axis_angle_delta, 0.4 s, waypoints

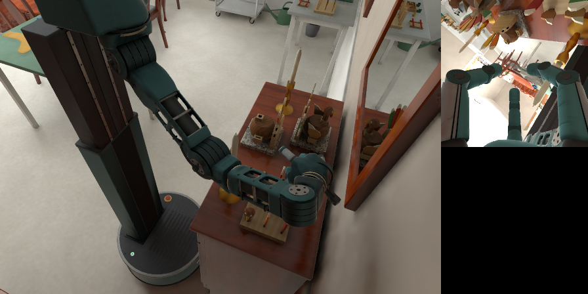R 560 -2 314, -39 72 -58, -79 -58 -20, 43, tips 0 -30 152, 26 15 152, -26 15 152. Base. Camera 546 -511 899, -24 61 -76, 92 40 3

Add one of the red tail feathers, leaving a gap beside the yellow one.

position: 3.3 -7.2 -11.9; rotation: -0.14 0.33 -0.93 28.1; gripper: 4.3; thumb: 0.0 0.0 0.0; index: 0.0 0.0 0.0; middle: 0.0 0.0 0.0
base: 0.0 0.0 0.0
